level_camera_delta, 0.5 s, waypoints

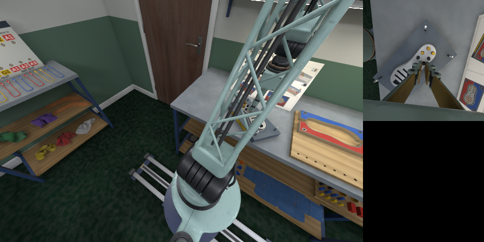R 440 521 540, 0 100 0, 61 0 79, 10. Base. Camera 595, 0 77 63, 100 0 0

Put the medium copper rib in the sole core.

R500500500500500500515 B500500500
